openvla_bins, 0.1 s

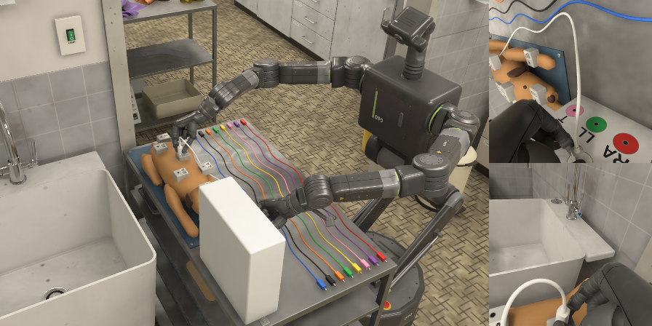R -208 -46 1721, -17 98 13, -98 -18 8, 0, tips 21 37 123, 16 59 125, 6 45 63, -10 43 56, -22 41 51. L 29 202 1426, -70 70 -12, 33 18 -93, 0, tips 18 -36 124, 16 -58 125, 7 -45 63, -10 -43 56, -22 -41 51. Base. Camera 1141, 4 -80 -60

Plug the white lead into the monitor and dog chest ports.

129 128 128 124 125 131 1 128 128 128 128 128 128 128 128 128 128 128 128 128 128 128 128 128 127 131 133 125 0 128 128 128 129 129 127 128 128 128 128 128 128 128 128 128 128 128 128
